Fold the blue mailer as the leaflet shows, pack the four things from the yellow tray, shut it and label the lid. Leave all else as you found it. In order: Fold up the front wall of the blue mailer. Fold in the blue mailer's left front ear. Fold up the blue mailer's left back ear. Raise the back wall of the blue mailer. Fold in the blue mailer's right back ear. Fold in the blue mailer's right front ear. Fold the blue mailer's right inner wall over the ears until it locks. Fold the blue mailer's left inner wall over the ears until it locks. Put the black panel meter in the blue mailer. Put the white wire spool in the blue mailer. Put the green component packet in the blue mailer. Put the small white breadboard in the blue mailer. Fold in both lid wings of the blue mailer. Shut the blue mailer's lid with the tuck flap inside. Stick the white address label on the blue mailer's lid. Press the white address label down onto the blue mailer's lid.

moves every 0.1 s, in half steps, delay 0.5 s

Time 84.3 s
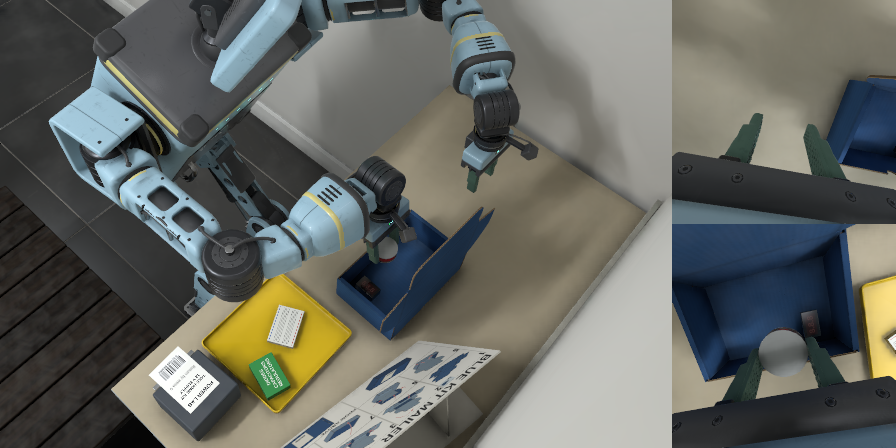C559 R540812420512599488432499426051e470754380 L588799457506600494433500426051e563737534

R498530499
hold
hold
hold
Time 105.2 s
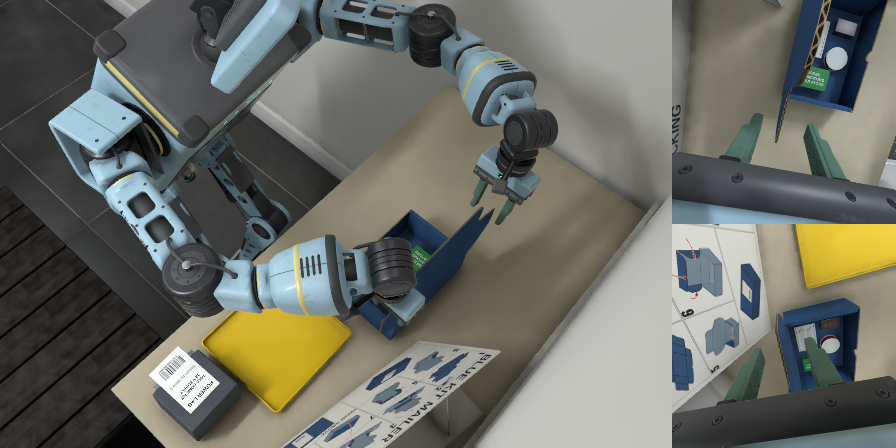C559 R536787374509599510426500568049e455748367 L584787427483597482427500568051e557742504

R500498500500500500493 L500498500500500500493
hold
R500498500500500500493 L498500499500500500493
R500500500500500500493 L500500500500500500493
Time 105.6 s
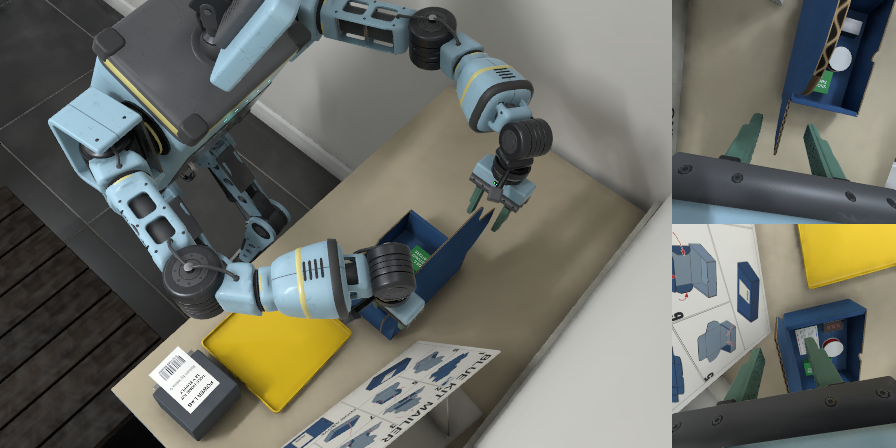C559 R537790374509599510426500568049e455748367 L584790426483597482427500568051e557743504

R500500500500500500493
R500500500500500500493 L500500500500500500493
R500500500500500500493
R500500500500500500493 L500500500500500500493
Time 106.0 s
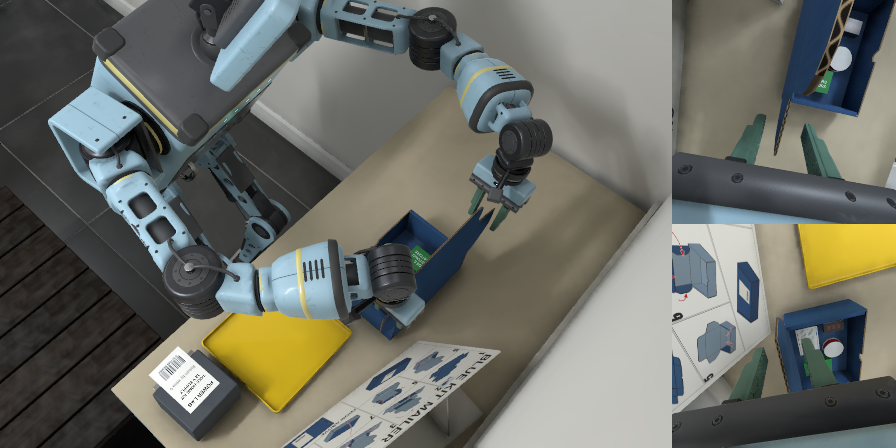C559 R537790374509599510426500568038e455748367 L583790426483597482427500568043e557743504

R500500500500500500493
R500500500500500500493 L500500500500500500493
R500500500500500500493
R500500500500500500494 L500500500500500500494
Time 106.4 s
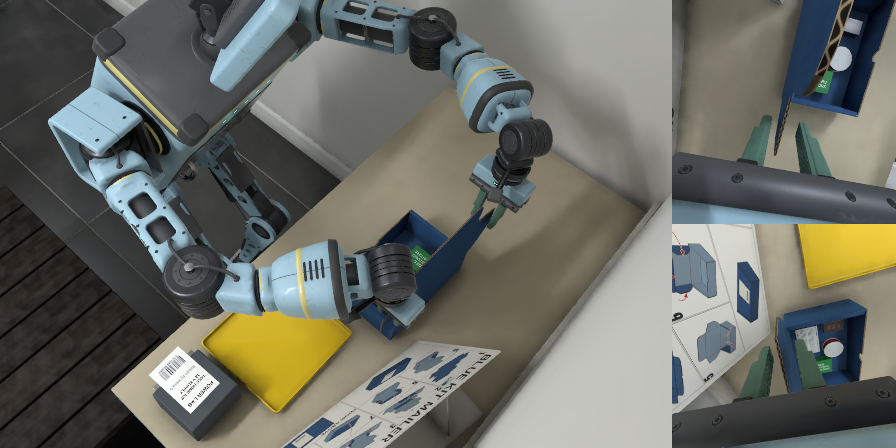C559 R537790374509599510426500568024e455748367 L583790426483597482427500568030e557743504

R500500500500500500496
R500500500500500500497 L500500500500500500497
hold
L500500500500500500497
